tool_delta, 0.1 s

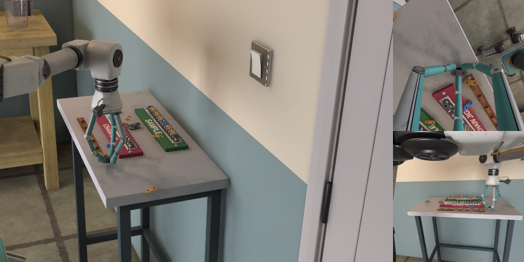R -221 729 1457, 0 100 0, -79 0 62, 18, tips 0 -13 199, 12 7 199, -16 9 200. Base. Camera 756, 1 40 92, 100 -3 0

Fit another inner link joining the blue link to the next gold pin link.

R491507473500500514485t500504499i496499499m507496497 B500500500
